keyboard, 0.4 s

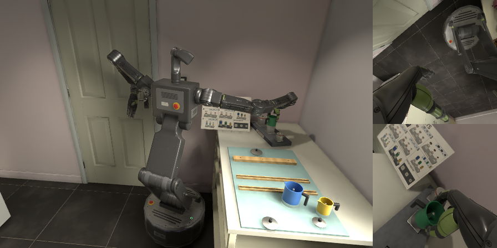R 667 640 1508, -1 100 1, -38 -1 92, 58, tips 15 12 125, 24 85 125, 6 85 125, -10 40 63, -21 39 57. L -406 623 1569, -3 30 -95, 14 -94 -30, 96, tips 15 12 123, 21 -106 124, 4 -106 125, -13 -107 122, -28 -104 102. Base. Camera 785, 1 42 91, 100 -2 0

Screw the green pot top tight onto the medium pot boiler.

R> a1 s1 e31 x14 thumb -2 -23 6 index 1 12 2 middle 1 11 3 ring 0 0 -4 little 0 0 -3
